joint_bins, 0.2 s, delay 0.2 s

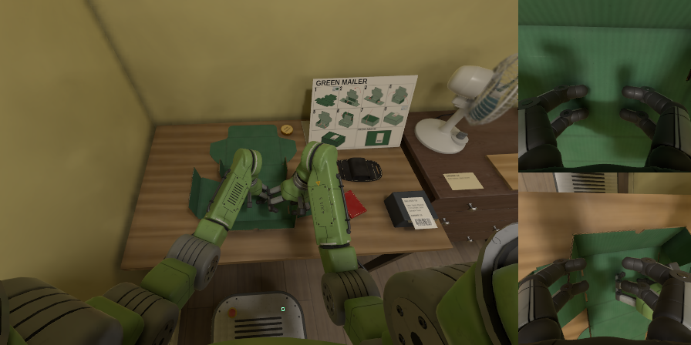R joints -4 -21 50 83 135 152 40, 406 -103 110, -8 28 -96, 5 96 28, 45, tips 18 -30 131, 18 30 131, -18 30 130, -18 -31 132. L joints -24 9 27 56 144 112 77, 499 7 0, 1 0 -100, 3 100 0, 43, tips 18 29 131, 18 -30 130, -18 -30 130, -18 30 130. Torso joints 750. Base. Camera 95 -4 804, 55 -3 -83, -6 -100 0

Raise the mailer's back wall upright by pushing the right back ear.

127 158 114 112 133 112 137 91 128 128 128 128 128 128 128 128 128 128 128 127 128 127 128 129 128 128 128 110 128 128 128 128 128 128 128 128 128 128 128 128 128 128 128 128
